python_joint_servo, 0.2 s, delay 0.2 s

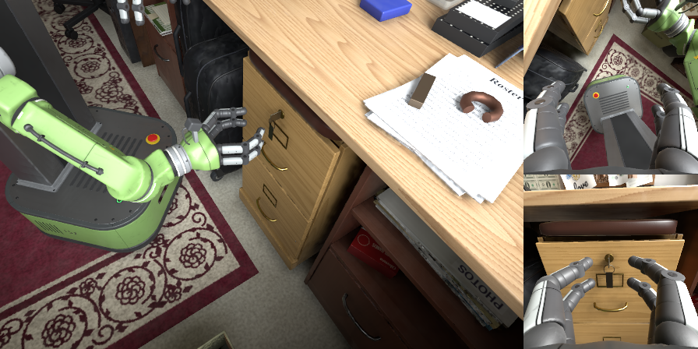R joints 11 -11 14 62 125 -71 -9, 529 -70 233, 70 72 0, 72 -70 0, 50, tips 18 -33 146, 18 33 147, -18 33 147, -18 -33 147. L joints -21 -55 67 115 124 154 -142, 298 73 381, 13 -21 -97, -24 -95 17, 126, tips 18 74 147, 18 -74 147, -18 -74 147, -18 74 147. Torso joints 524. Camera 626 -527 736, -8 57 -82, 98 21 5
right.servo_j([0.190, -0.184, 0.247, 1.082, 2.174, -1.233, -0.157])
right.gripper.move(0.050)
right.move_thumb(0.018, -0.033, 0.146)
right.move_index(0.018, 0.033, 0.147)
right.move_middle(-0.018, 0.033, 0.147)
right.move_ring(-0.018, -0.033, 0.147)
left.servo_j([-0.372, -0.959, 1.169, 2.008, 2.166, 2.690, -2.485])
left.gripper.move(0.126)
left.move_thumb(0.018, 0.074, 0.147)
left.move_index(0.018, -0.074, 0.147)
left.move_middle(-0.018, -0.074, 0.147)
left.move_ring(-0.018, 0.074, 0.147)
torso.move(0.524)

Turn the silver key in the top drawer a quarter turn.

right.servo_j([0.088, -0.158, 0.251, 1.078, 2.180, -1.105, -0.203])
right.gripper.move(0.036)
right.move_thumb(0.018, -0.026, 0.146)
right.move_index(0.018, 0.025, 0.147)
right.move_middle(-0.018, 0.025, 0.147)
right.move_ring(-0.018, -0.025, 0.147)
